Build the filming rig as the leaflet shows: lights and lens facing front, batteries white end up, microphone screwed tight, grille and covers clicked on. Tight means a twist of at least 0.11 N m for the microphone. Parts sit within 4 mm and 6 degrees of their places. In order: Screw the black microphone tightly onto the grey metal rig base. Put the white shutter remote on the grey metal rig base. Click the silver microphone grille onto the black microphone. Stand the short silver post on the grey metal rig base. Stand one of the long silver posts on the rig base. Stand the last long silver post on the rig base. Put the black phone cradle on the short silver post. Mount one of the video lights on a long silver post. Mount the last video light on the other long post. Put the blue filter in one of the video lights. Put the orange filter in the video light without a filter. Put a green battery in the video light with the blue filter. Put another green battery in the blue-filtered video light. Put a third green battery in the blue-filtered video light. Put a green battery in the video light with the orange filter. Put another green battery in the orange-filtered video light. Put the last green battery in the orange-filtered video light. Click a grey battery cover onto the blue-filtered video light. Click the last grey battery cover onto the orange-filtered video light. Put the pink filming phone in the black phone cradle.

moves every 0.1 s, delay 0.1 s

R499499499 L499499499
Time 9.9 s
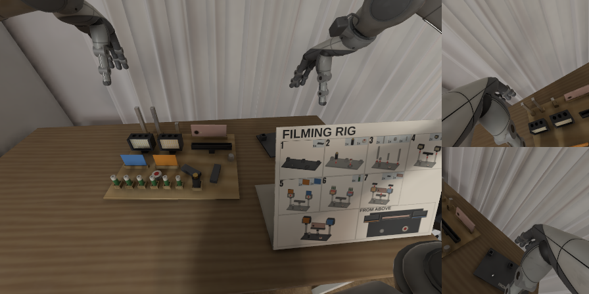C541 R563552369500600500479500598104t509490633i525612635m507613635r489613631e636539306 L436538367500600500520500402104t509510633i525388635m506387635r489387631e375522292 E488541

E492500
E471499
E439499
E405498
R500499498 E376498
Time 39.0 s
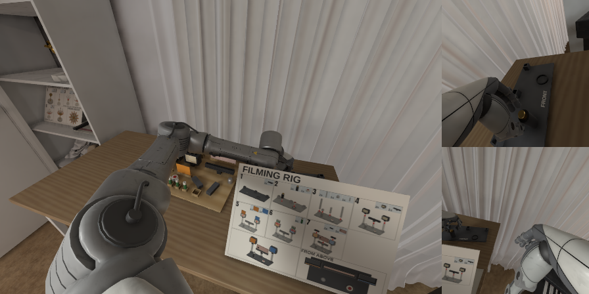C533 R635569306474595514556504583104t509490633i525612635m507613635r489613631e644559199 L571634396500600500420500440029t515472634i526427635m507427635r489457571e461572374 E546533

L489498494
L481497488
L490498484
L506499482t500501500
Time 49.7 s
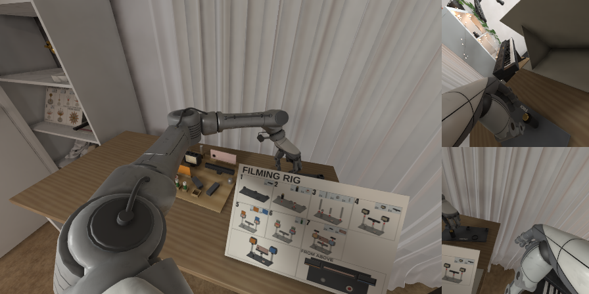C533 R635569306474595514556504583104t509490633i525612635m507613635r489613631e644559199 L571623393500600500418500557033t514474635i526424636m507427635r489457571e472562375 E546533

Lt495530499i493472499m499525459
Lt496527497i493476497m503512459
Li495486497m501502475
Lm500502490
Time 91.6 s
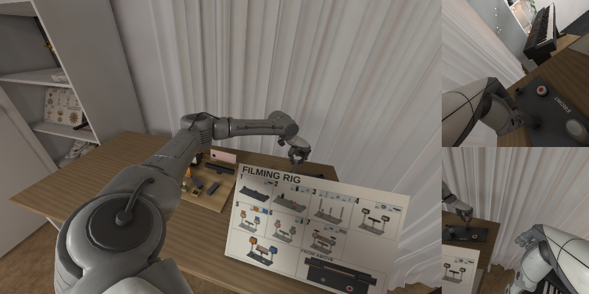C533 R634569306474595514556504583104t509490633i525612635m507613635r489613631e644559199 L589625408504599510401503515001t517462634i517437635m507452568r489453560e482566374 E546533

L499504498t499482494
L499504498t499482494
L500504498t499482493
L500504498t499482493
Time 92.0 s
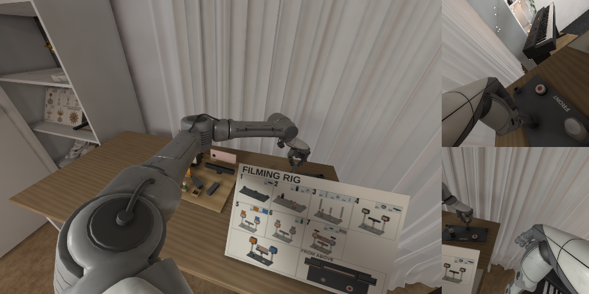C533 R634569306474595514556504583104t509490633i525612635m507613635r489613631e644559199 L589627408504599510401503515001t517462634i517437635m507452568r489453560e482567374 E546533

Lt499482493
Lt499482493
Lt499482494
L499499498t499482494
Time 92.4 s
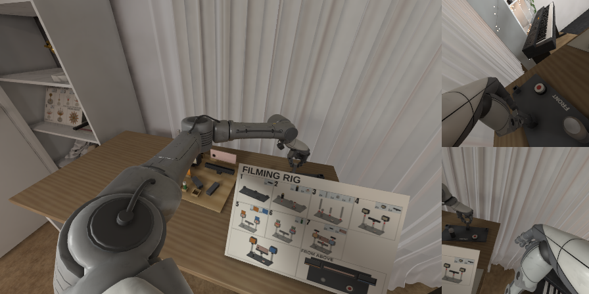C533 R634569306474595514556504583104t509490633i525612635m507613635r489613631e644559199 L589628408504599510401503515001t517462634i517437635m507452568r489453560e482568374 E546533

Lt499486495i502514495
L499498498t500495499i501505499
Lt500500499i500499500
L500496498t500501500
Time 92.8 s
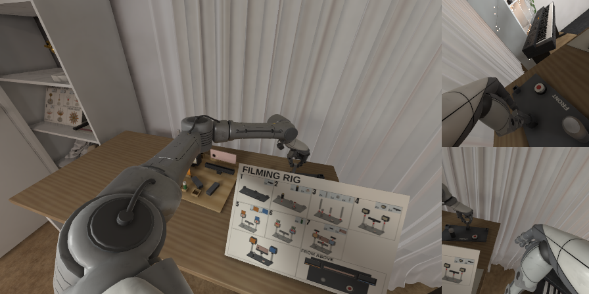C533 R634569306474595514556504583104t509490633i525612635m507613635r489613631e644559199 L589628408504599510401503515002t516463634i517436636m507452568r489453560e482567374 E546533

L500494498
L499487498t500501500i500499500
L495481499t500502500i500497500
L484475504500497501500t499506500i499493500m500501503r500502503
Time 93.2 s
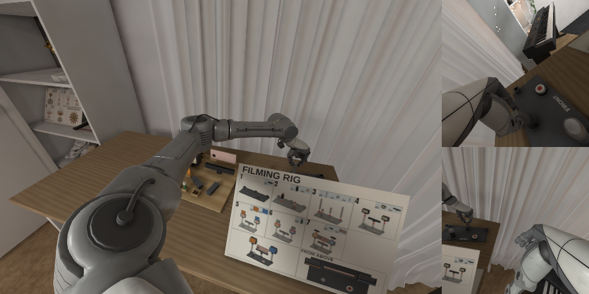C533 R634569306474595514556504583104t509490633i525612635m507613635r489613631e644559199 L589626408504599510401503515005t516464634i517435635m507452568r489453560e481566374 E546533

L470474509501494501500m500500505r500503507e478486503
L457480514501491501500m500503506r500503507e467485503
L449488516501489501500m500501507r500501506
L446492518501487501500m499499505r500500504
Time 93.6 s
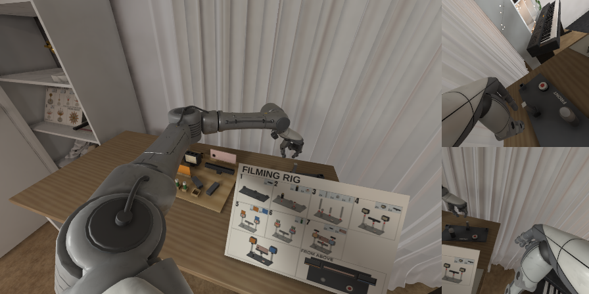C533 R634569306474595514556504583104t509490633i525612635m507613635r489613631e644559199 L576616413502599512400502505013t515470634i516428635m507454574r489456567e465558376 E546533

L447492518501485501500m499499504r500500503
L447493518501484501500
L447492518501484502500m500500502
L446493518501483502500m500499502
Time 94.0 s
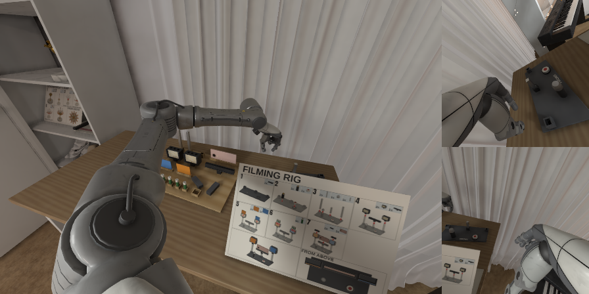C533 R635569306474595514556504583104t509490633i525612635m507613635r489613631e644559199 L553613421499599514401501484013t515470634i516428635m506454578r489456571e447553373 E546533

L447493518502483502500e472487492
L447493518502482502500m500500501
L447492518502482502500
L447493518502482502500
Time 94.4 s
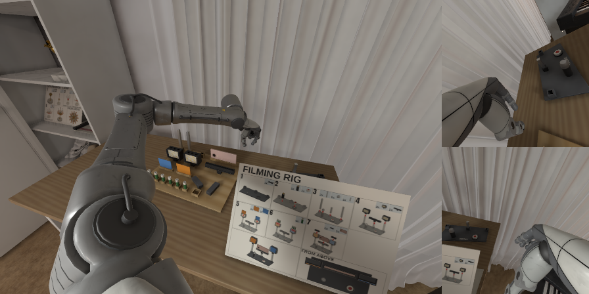C533 R635568306474595514556504583104t509490633i525612635m507613635r489613631e644559199 L531610430493599515409499459014t515470634i516428635m507453580r489456571e432547368 E546533

L447493518502482502500
L446492519501481502500
L446492519502481501500
L446493518502482502500
